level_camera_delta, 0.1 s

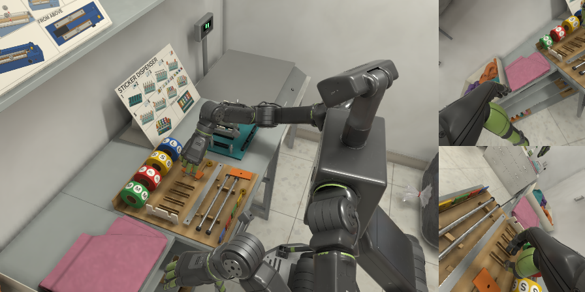R -92 909 858, -24 97 10, -35 1 -94, 16, tips 15 31 125, 24 62 125, 6 62 125, -10 40 66, -21 39 60. L -49 773 377, 1 100 0, 95 -1 -31, 96, tips 15 12 123, 21 -106 124, 4 -106 125, -13 -107 122, -28 -104 102. Base. Camera 1792, 0 68 73, 100 0 0

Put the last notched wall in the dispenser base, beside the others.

R483503451499502501499t500500500i500500500m500499500r500501499l500500500 L500500500500500500500 B500500500
